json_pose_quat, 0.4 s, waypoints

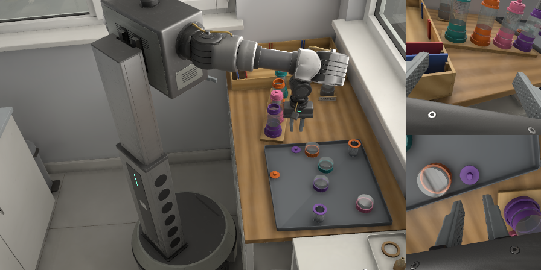R 374 -401 123, -1 0 -100, -68 74 1, 26. L 447 123 113, 38 -91 -17, -92 -39 0, 110. Base. Camera -691 -1180 1305, 45 59 -68, 74 -67 -9
{"right": {"position": [0.374, -0.401, 0.123], "rotation": [0.003, 0.364, -0.931, -0.003], "gripper": 0.026}, "left": {"position": [0.447, 0.123, 0.113], "rotation": [0.356, 0.639, -0.423, 0.535], "gripper": 0.110}, "base": [0.000, 0.000, 0.000]}

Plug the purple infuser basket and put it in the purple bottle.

{"right": {"position": [0.368, -0.412, 0.052], "rotation": [0.002, 0.300, -0.954, -0.001]}}
